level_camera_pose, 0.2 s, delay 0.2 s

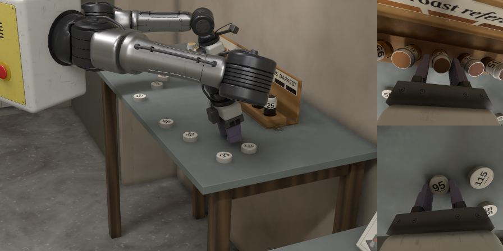R 121 681 1467, 22 97 10, 40 0 -92, 38. L 107 633 1870, 33 93 14, 39 0 -92, 44. Base. Camera 1518, 0 41 91, 100 -1 0
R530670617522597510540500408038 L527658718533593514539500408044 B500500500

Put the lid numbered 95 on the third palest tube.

R530669617522597510540500408030 L527657718533593514539500408051
